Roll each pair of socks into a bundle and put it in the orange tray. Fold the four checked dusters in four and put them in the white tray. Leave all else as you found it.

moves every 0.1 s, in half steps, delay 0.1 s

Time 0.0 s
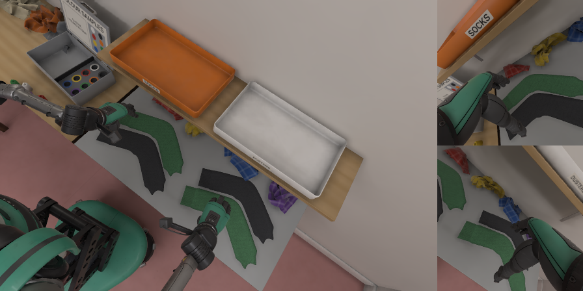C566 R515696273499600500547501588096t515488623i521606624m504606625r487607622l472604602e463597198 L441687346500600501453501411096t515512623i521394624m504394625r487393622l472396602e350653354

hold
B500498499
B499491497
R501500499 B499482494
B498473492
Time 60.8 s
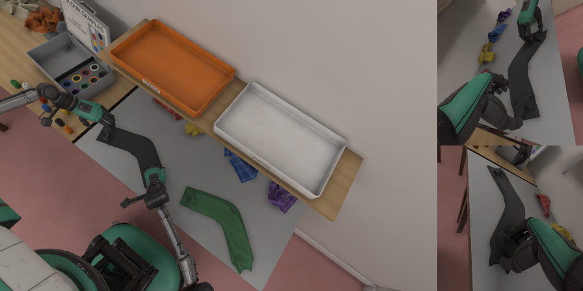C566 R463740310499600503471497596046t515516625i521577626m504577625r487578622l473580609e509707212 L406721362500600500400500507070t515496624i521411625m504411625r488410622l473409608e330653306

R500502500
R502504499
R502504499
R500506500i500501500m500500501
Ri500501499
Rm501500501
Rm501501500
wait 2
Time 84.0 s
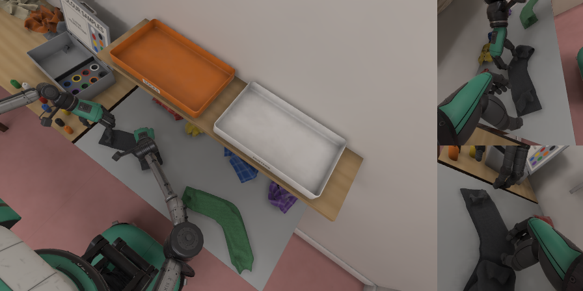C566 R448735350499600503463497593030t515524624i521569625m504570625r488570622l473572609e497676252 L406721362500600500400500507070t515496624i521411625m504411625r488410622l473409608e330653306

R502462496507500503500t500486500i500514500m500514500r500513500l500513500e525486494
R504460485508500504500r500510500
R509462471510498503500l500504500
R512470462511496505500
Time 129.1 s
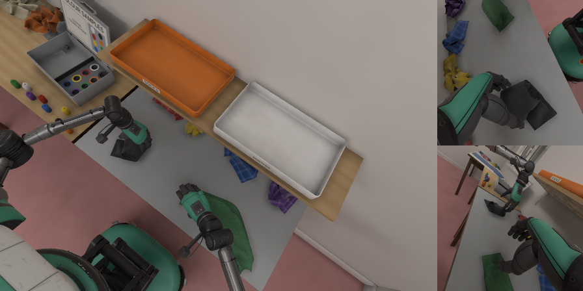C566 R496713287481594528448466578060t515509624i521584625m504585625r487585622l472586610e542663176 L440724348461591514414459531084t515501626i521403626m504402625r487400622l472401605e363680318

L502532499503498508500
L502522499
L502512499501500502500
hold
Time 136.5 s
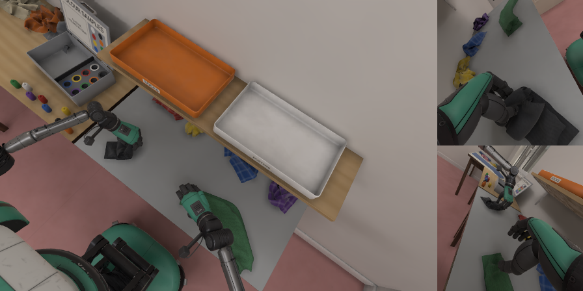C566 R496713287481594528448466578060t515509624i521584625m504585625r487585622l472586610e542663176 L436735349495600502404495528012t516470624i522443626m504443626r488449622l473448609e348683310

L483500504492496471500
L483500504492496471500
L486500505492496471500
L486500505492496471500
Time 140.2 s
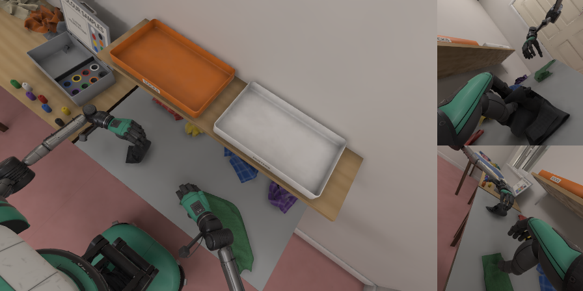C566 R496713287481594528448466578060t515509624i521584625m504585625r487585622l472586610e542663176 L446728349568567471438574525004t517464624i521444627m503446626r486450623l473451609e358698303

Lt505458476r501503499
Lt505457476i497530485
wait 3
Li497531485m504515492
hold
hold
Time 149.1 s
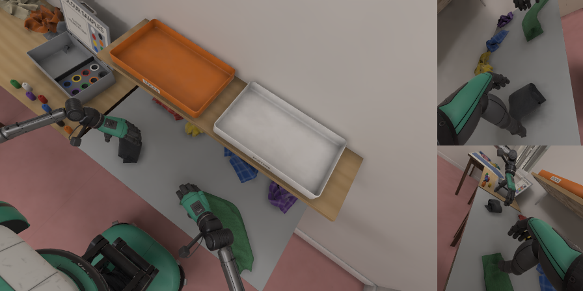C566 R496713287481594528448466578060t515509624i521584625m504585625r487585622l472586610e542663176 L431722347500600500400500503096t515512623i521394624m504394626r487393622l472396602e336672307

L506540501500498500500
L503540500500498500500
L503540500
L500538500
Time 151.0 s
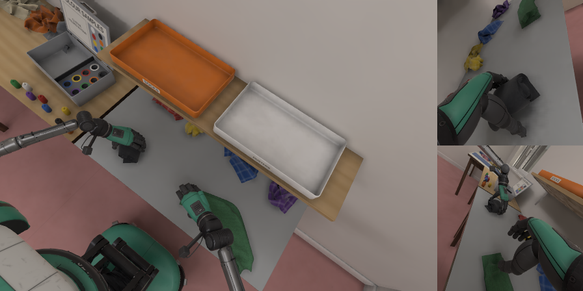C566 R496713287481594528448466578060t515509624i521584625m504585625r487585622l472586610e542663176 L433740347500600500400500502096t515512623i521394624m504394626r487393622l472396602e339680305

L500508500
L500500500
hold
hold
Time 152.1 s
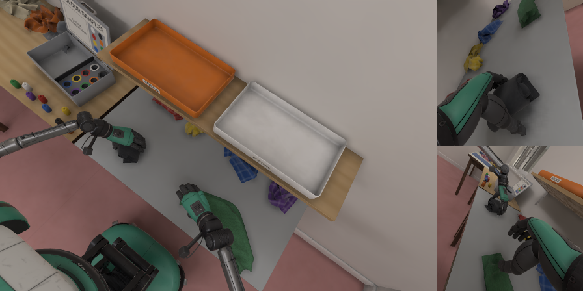C566 R496713287481594528448466578060t515509624i521584625m504585625r487585622l472586610e542663176 L433740348500600500400500502094t515507624i521400625m504396625r487397622l472397603e339680305

Lt500489500i500511500m500512500r500511499l500508504
Lt500491500i500510500m500512500r500511500l500509503
Lt500489500i500511500m500512500r500511500l501508503
Lt500489500i500511500m500512500r500512500l501510501
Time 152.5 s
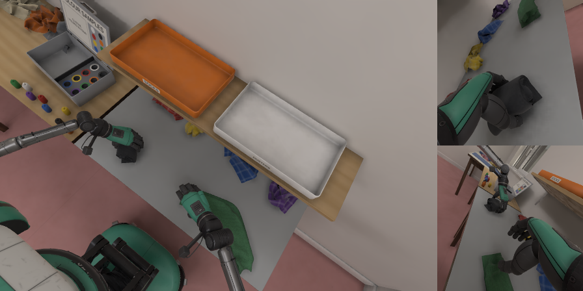C566 R496713287481594528448466578060t515509624i521584625m504585625r487585622l472586610e542663176 L432740348500600500400500502066t515493625i521414626m504410625r487410622l472407608e339680305

Lt500490500i500511500m500512500r500512500l500512500
Lt500491500i500513500m500512500r500512500l500511500
Lt500491500i500512500m500512500r500512500l500511500
Lt500490500i500507500m500511500r500511500l500512500
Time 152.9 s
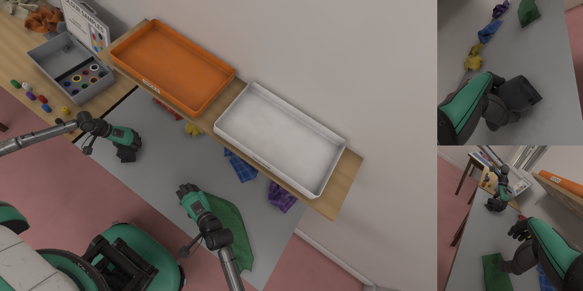C566 R496713287481594528448466578060t515509624i521584625m504585625r487585622l472586610e542663176 L433740348500600500400500502037t515481625i521430626m504427626r487427622l473423609e339680305

Lt500490499i500505499m500506499r500506500l500510500
Lt500494499m500504499r500504500l500505500
Lt501493498i500505499r500504500l500505500
Lt502480494i500512497m500506499r500507500l500506500
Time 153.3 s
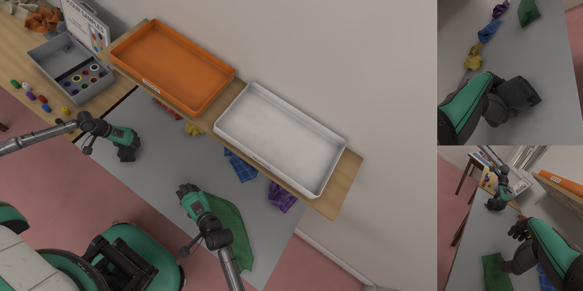C566 R496713287481594528448466578060t515509624i521584625m504585625r487585622l472586610e542663176 L432740348500600500400500502022t515473625i521436625m504435625r487435622l473434609e339680305

Lt503469487i499518494m500508497
Lt503474489m500508497r500504500l500504500
L500498500t502483494i500512496m500505499r500503500l500503500
Lt501490497i500509498m500502500
Lt500493498i500508498r500503499l500502500
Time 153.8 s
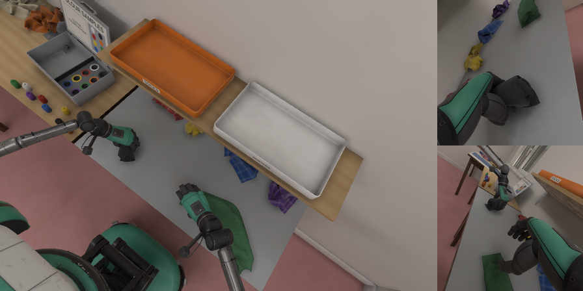C566 R496713287481594528448466578060t515509624i521584625m504585625r487585622l472586610e542663176 L433740348500600500400500502009t516464623i521440625m504440624r487442622l472441609e339680305

Lt500496499i500507499r500503499l500502500
Lt500497500i500506499m500502500l500502500
Lt500498500i500505499m500501500r500502500
Lt500498500i500504499r500502500l500501500
Lr500502500l500501500
Lt499498499i500503499m500501500
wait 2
Lt500498500
hold
Li500502500
Lt500498500
hold
Lr500502500l500501500
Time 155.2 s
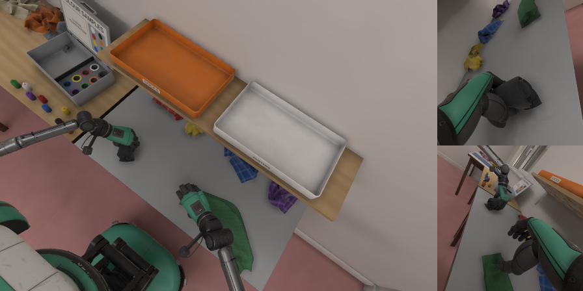C566 R496713287481594528448466578060t515509624i521584625m504585625r487585622l472586610e542663176 L433740348500600500400500502014t515470625i521441626m504440625r487446622l472445609e339680305

Lt500497499
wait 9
L498476497500498497500r501500499
L497450495499494496500i500501499r500497500l500497500
L495426493499492496500i500499499m500499500r500494500l500494500
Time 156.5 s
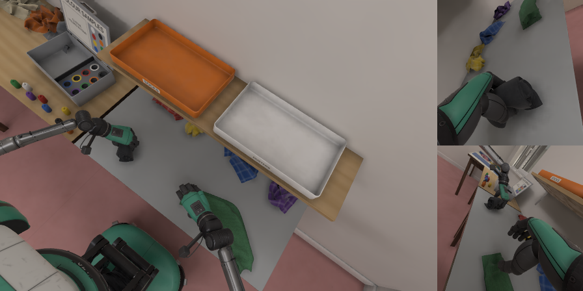C566 R496713287481594528448466578060t515509624i521584625m504585625r487585622l472586610e542663176 L432736348501600500400501501013t516469624i521441626m504440625r487447622l472445609e338679305

L495412493500488493500t499497500i500498499r500493500l501494500
L494406495501486492500l500494500
L492406496500484490500t499497500
L493406497502482489500t500497500i499501500m501501500l500498500
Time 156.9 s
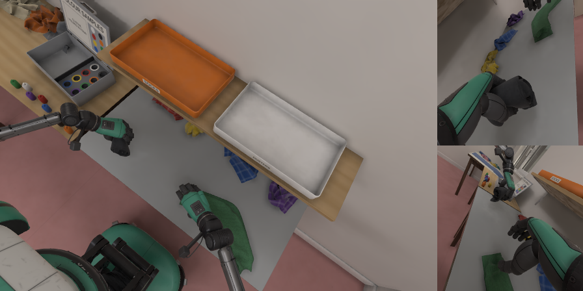C566 R496713287481594528448466578060t515509624i521584625m504585625r487585622l472586610e542663176 L431717346507600501401507491014t515468625i521439625m504439625r487439622l472438609e332668305

L495406496502480489500
L495408496500480490500
L495408496500482490500t500497499i500502500e484386474
L494408499502482489500
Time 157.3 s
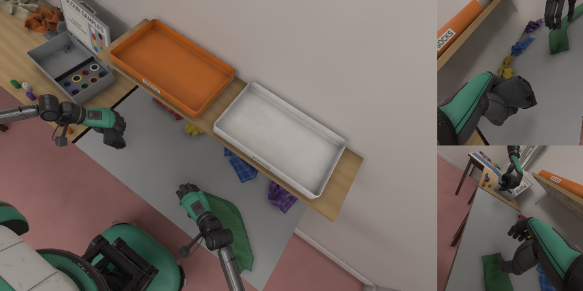C566 R496713287481594528448466578060t515509624i521584625m504585625r487585622l472586610e542663176 L430697346514599504404515477014t515467625i521439626m505439625r487439622l473437609e326645303

L497406502502482489500
L499406506503482490500i500502499
L501408509503484490500t501497499m499502500
L505410514504484492500i500502499e500466483
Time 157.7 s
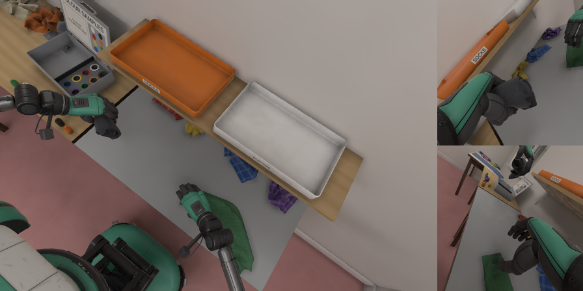C566 R496713287481594528448466578060t515509624i521584625m504585625r487585622l472586610e542663176 L430677347521597509409523465012t514467624i521439625m505439625r487439622l473437609e324629296

L508408514504484492500e501466484
L508408514504484492500i500502500e505466487
L506408513504484492500m500501499e507466485
L506410513504484492500e510464486
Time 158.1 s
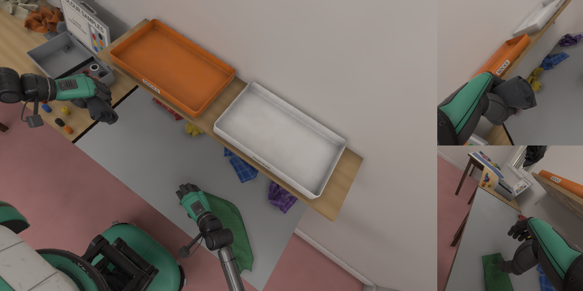C566 R496713287481594528448466578060t515509624i521584625m504585625r487585622l472586610e542663176 L432656350526595515416530455012t514466624i521439626m504440626r487439622l473437609e325622292

L509412516506484491500e514460485
L512418524504484492500t502498500e522456490
L519430533503484493500e533452499
L532448549502484496500m501501500e549446510
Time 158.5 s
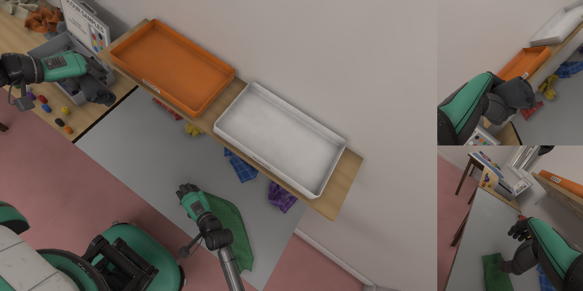C566 R496713287481594528448466578060t515509624i521584625m504585625r487585622l472586610e542663176 L434638354529593521424536446012t515467624i521440626m504440625r487439622l473437609e328613289

L544464562502486499500i500502499e564444521
L550478572502488499500e573452532
L551486577502488499500e577464537
L551496577500492500500m500500499e579478543
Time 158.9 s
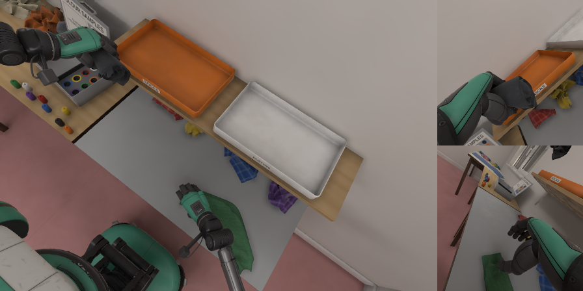C566 R496713287481594528448466578060t515509624i521584625m504585625r487585622l472586610e542663176 L442631366528593524429537440012t515467625i521440625m504440625r487439622l473437609e341601293

L552502578498494501500e578494548
L553506580498496501500t500497499e573516559
L551508576498496501500i500501500e568532562
L540508567e560528548
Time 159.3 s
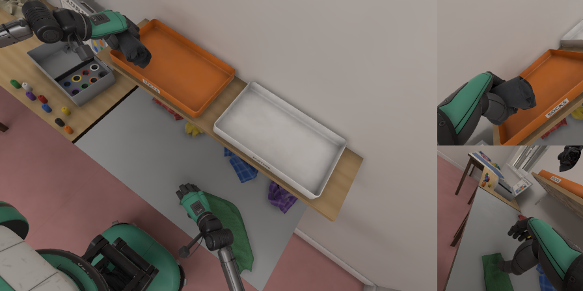C566 R496713287481594528448466578060t515509624i521584625m504585625r487585622l472586610e542663176 L455630382526594524431535436012t515467625i521440625m504439625r487439622l473437609e359600304

L530506553501498502500m499501500e550522533
L515502529e527514518
L501502509502498499500e506504505
Lm500501500e497500500
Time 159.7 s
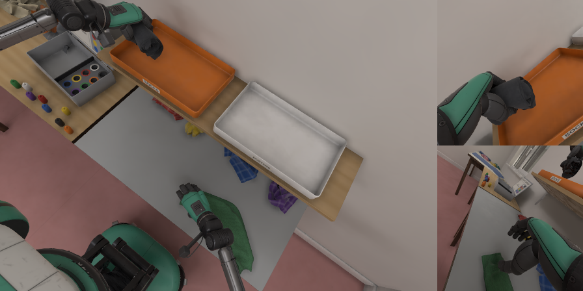C566 R496713287481594528448466578060t515509624i521584625m504585625r487585622l472586610e542663176 L462632393524594523432534435012t515466624i521440625m504439625r487439622l473437609e369605312

L497498500
Lt501498500
hold
hold
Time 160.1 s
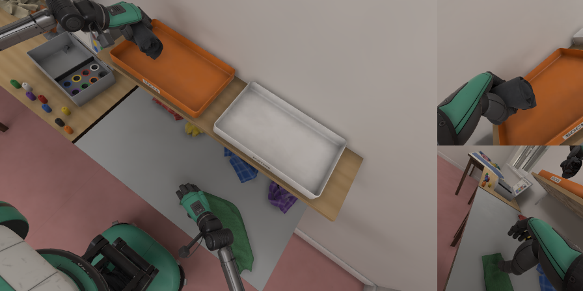C566 R496713287481594528448466578060t515509624i521584625m504585625r487585622l472586610e542663176 L462632393525594524433535435012t515467624i521440625m504440625r487439622l473437609e369605312

Lt501498499
Lm501501500
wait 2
L504510502497498502500e507506507
L510522503495496506500e514512512
L516534506493494507500t500498500e523516516
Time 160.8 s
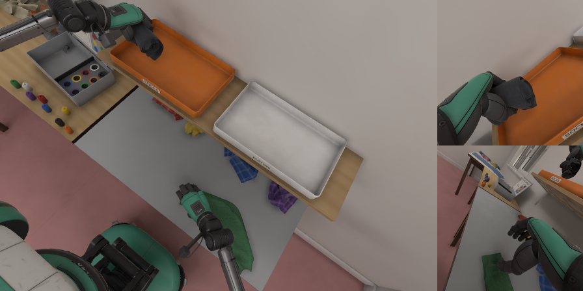C566 R496713287481594528448466578060t515509624i521584625m504585625r487585622l472586610e542663176 L462634393523595522433532434012t515467624i521440625m505440626r487439622l473437609e370606313

L519540509491492509500i500501499e529518517
L518544512491492509500m499501499e531520517
L515540511491494509500e531522517
L512542511491496509500e531528520
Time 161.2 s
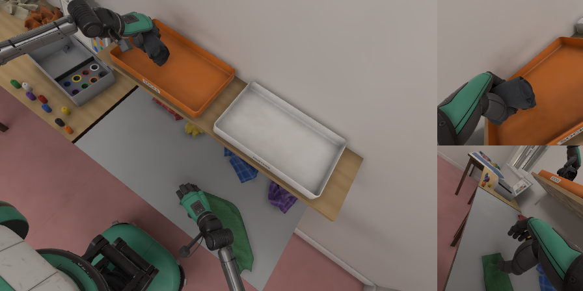C566 R496713287481594528448466578060t515509624i521584625m504585625r487585622l472586610e542663176 L466642395516597518434524428012t515467624i521440625m504440625r487439622l473437609e376609316

L510540515491496509500e530530518
L509536513493498507500
L507528510493498505500i500501500
L503514505
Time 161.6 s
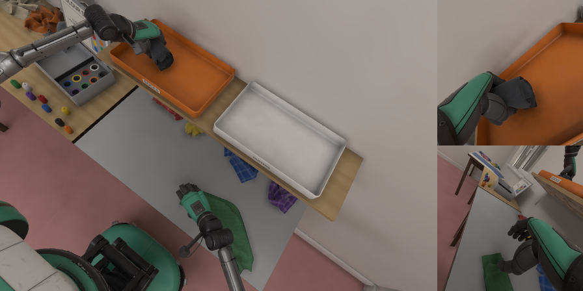C566 R496713287481594528448466578060t515509624i521584625m504585625r487585622l472586610e542663176 L468651398510599512435515426012t515467624i521440625m504440625r487439622l473437609e382615320

L500504500498500501500m501500500
hold
Li499501500
hold
Lm500500501
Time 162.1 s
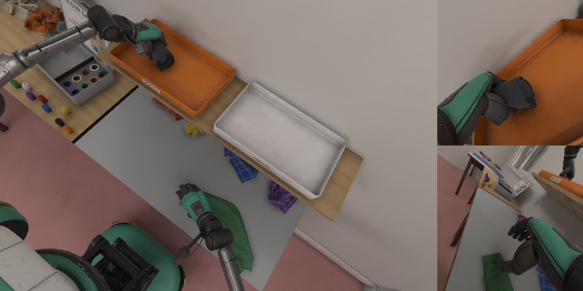C566 R496713287481594528448466578060t515509624i521584625m504585625r487585622l472586610e542663176 L468652398509599510435514425012t515467624i520439625m504440625r487439622l473437609e384616320

L500500500i500502500
L500504500
L501508502m499501500
L501510502
L503510500
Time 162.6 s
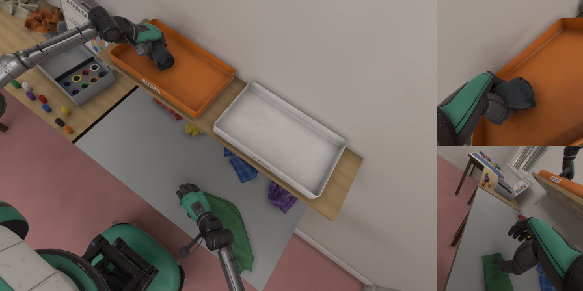C566 R496713287481594528448466578060t515509624i521584625m504585625r487585622l472586610e542663176 L469653398509599510435514425012t515467624i521440626m504439626r487439622l473437609e384617320

L502510499m500501499
L500510500i501501500
L500512500
L500498500
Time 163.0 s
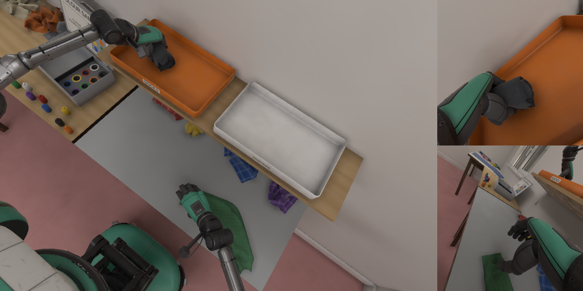C566 R496713287481594528448466578060t515509624i521584625m504585625r487585622l472586610e542663176 L469655398509599511435514425012t515466624i521440626m504440625r487439622l473437609e384617321

Li500502499
L501500502
Lm501501499
Lt501498499
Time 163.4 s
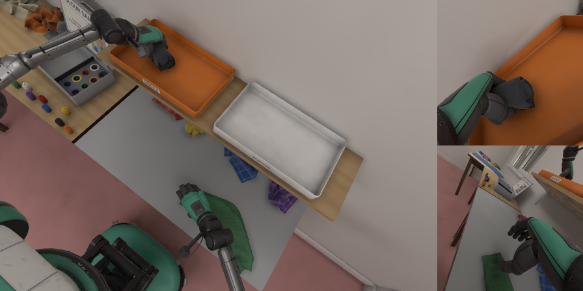C566 R496713287481594528448466578060t515509624i521584625m504585625r487585622l472586610e542663176 L469655398509599510435514425011t515466624i522440625m504440625r487439622l473437609e384617320

Li499501499
Lt501500500i499500500m500499500r500499500l500499500
Lt500506500i499493500m500493500r500494500l500493500
L499498498t500514500i500486500m500486500r500490500l500490500
Lt500521499i500479498m500483499r500486500l500487500
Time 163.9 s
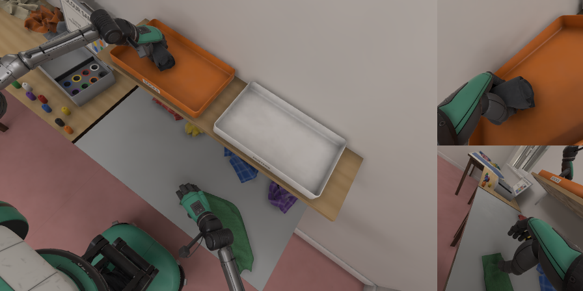C566 R496713287481594528448466578060t515509624i521584625m504585625r487585622l472586610e542663176 L469655398509599510435514425015t515468624i521438625m504437625r487437622l473435609e384617320

Lt501526498i500481499m500483500r500484500l500484500
Lt501529497i500484500m500484500r500486500l500482499
Lt501530496i500486501m500484501r500483500l500483497
Lt501529496i500485501m500483501r500480500l500485495
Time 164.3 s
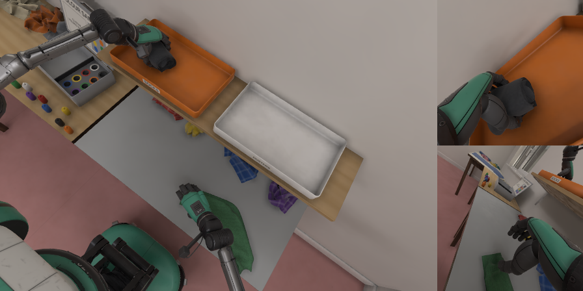C566 R496713287481594528448466578060t515509624i521584625m504585625r487585622l472586610e542663176 L469655398509599510435514425057t516490623i521417624m504419625r487421622l472418610e384617320

Lt501522495i500486500m500485500r500485499l500488494
Lt500513496r500489499
hold
Lt499500500
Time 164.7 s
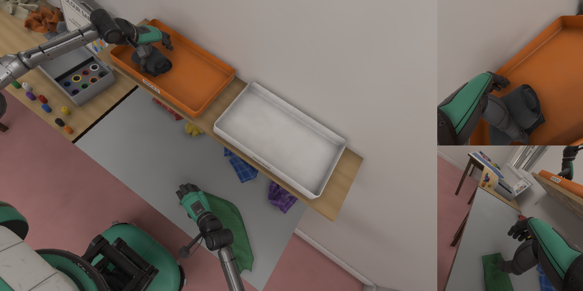C566 R496713287481594528448466578060t515509624i521584625m504585625r487585622l472586610e542663176 L469655398509599510435513425096t517524618i521396625m504397625r487399622l473400604e384617320

Lt498490504r500499500
Lt499486506
L500498500t499487505
L500498500t500490504
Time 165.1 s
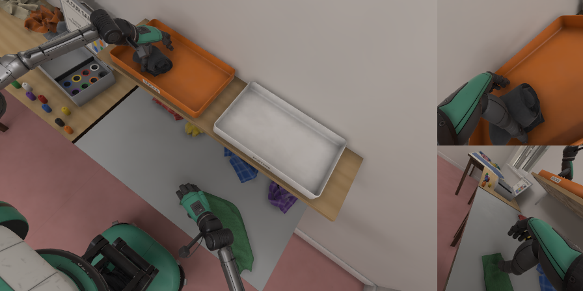C566 R496713287481594528448466578060t515509624i521584625m504585625r487585622l472586610e542663176 L469655398509599510435514425096t515519620i521396625m504396625r487396621l473400605e384617320

L500498500t500493502
hold
L501498502t500496501
hold
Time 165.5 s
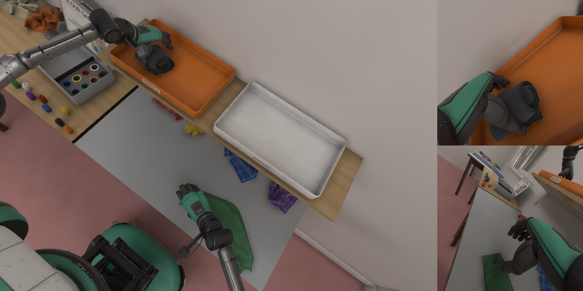C566 R496713287481594528448466578060t515509624i521584625m504585625r487585622l472586610e542663176 L469654398509599510435514425096t515509624i521396625m504396625r487395621l473400605e384617320

L500498500
Lt500501500
hold
L500498500t500502499
hold
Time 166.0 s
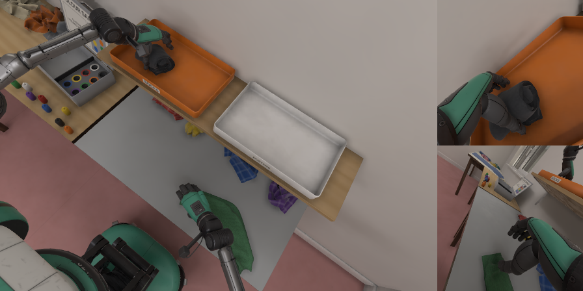C566 R496713287481594528448466578060t515509624i521584625m504585625r487585622l472586610e542663176 L469654398509599510435514425096t515509624i521396625m504396625r487395621l473400604e384617320

L500498500
L499498498t500501500
hold
L500496500
hold
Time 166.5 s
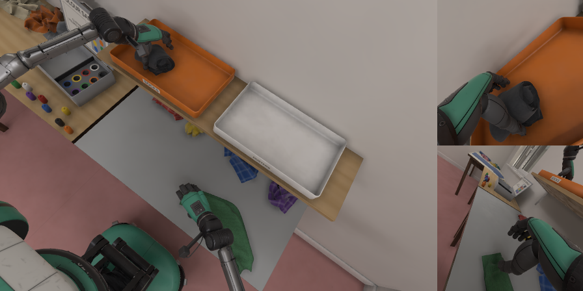C566 R496713287481594528448466578060t515509624i521584625m504585625r487585622l472586610e542663176 L469654398509599510435514425096t515511623i521396625m504396625r487395621l473400604e384617320

L500498500
hold
hold
L499496498
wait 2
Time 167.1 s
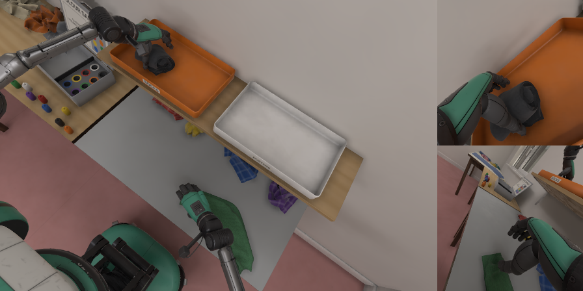C566 R496713287481594528448466578060t515509624i521584625m504585625r487585622l472586610e542663176 L469653398509599510435514425096t515510624i521396625m504396625r487395621l473400604e384617320

L500498500
hold
L500498500
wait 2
L500484500
L500468500
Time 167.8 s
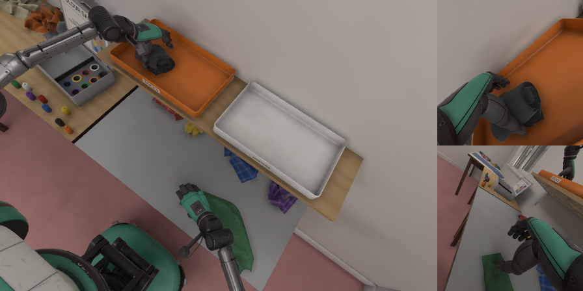C566 R496713287481594528448466578060t515509624i521584625m504585625r487585622l472586610e542663176 L469653398509599510435514425096t515510624i521396625m504396625r487395621l473400604e385617320

L502454499e508500497
L500448497e507510503
L495448493502500499500e501502502
L490448490e495490496
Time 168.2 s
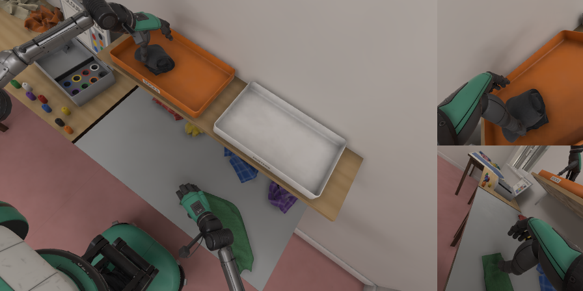C566 R496713287481594528448466578060t515509624i521584625m504585625r487585622l472586610e542663176 L469643398509599510435514425096t515510624i521396625m504396625r487395621l473400604e386617320

L486448483502500499500
L483452480503500498500
L485462479503500498500
L489470484
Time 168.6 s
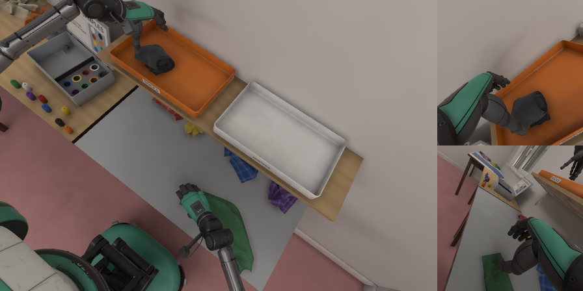C566 R496713287481594528448466578060t515509624i521584625m504585625r487585622l472586610e541663176 L466632394511599513435517426096t515510624i521396625m504396625r487395621l473400604e383614319

L493484493502500499500
hold
L500498500
hold
hold
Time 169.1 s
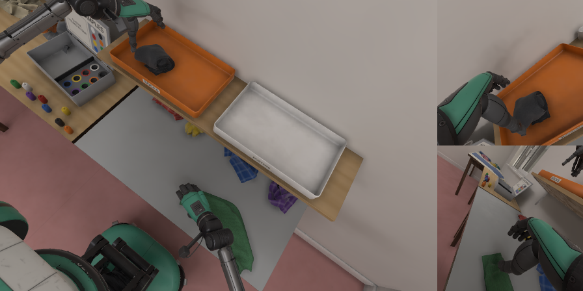C566 R496713287481594528448466578060t515509624i521584625m504585625r487585622l472586610e541663176 L465629393512598514435518426096t515510624i521396625m504396625r487395621l473400604e380612318

hold
R515500487499502498500t500507500i500494500m500494500r500495500l500496500 L490500478500504500500t500492501i500506501m500506500r500506500l499506503
R530502474496504498500t500513500i500489500m500489500r500489500l500490500 L477500457500510500500t500487501i500512501m500512500r500512500l500511505
R543502460493506497500t500513500i500488500m500488500r500488500l500490499 L465496436500514500500t500487500i500512500m500512500r500512500l500511504
R551504454492506496500t500503500i500496500m500495500r500493499 L459496424498516501500t500490499i500510499m500512500r500512500l500511502
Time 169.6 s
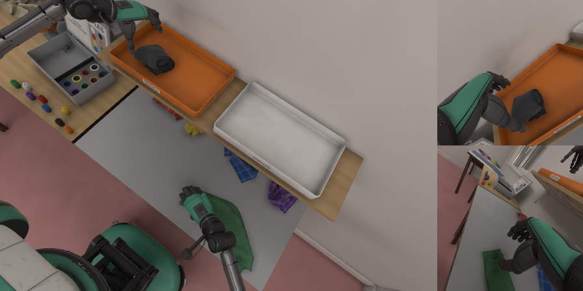C566 R500714284482595527449467579048t515515624i521579625m504579626r487580622l472581610e541661173 L463630389512598513433518428085t515503625i521403626m504402625r487402622l472406607e375612318

R556506451491506494500t501510498i500494499m500497499r500494499l500494500 L457498421498518501500t500490499i500510499m500512500r500512500l500505500
R559504451491506494500t500499500i500498500m500497500r500497500l500498500 L459500421498518501500t500493500i500510500m500511500r500511500l500504500
R559504451491506494500t500502500i500496500m500495500r500497500l500497500 L459502421498518501500t500493500i500506500m500505500r500505500l500502500
R559506451492508496500t500508498i500496499m500497499r500498500l500498500 L460506423498520501500t500495500m499500500r500503500
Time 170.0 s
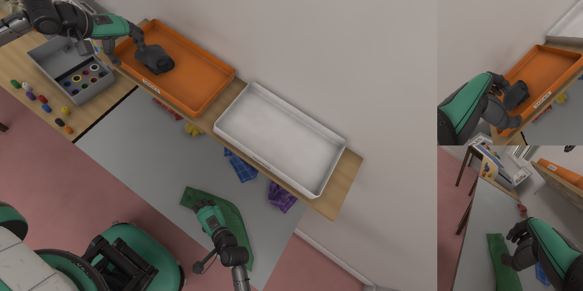C566 R511715273487597522451474583031t516525624i521570625m504572625r487571621l472573609e539657162 L454629372513598512424518437058t515490624i521417625m504418625r487417622l473416609e358614314

R559510449492508496500t502527492i500486497m500494498 L469518424497522502500t501483498i500508499m500503499
R561512448491508494500t500499500i500501500m499500500 L477530426496522505500t500499500i500501500m500501500
R564514445491510494500t500505499i500496500m500497500 L487542429496524508500t500489499i500507500m500505500
R564516445489512495500t499486504i500506502m500502501 L493552431494526509500t499507501i500497501m500500501e477532499
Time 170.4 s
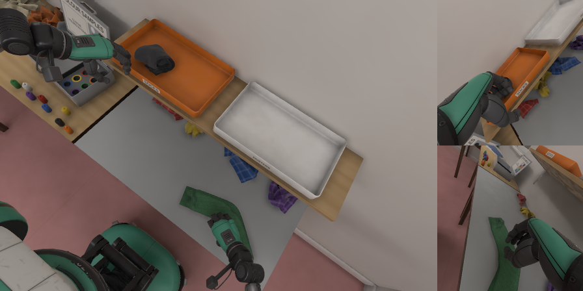C566 R524717262492598517456481588010t516540620i521562624m504566624r488569621l472571609e535652154 L447633355513599509415516449041t516479623i521424625m504421625r487420622l473418609e345620311

R559516449489510495500 L499558435493528507500
R554516455490510497500 L502560440493526507500
R544514462493508497500i500502500 L512564448497524507500
R533512470496506498500 L522568455499522506500
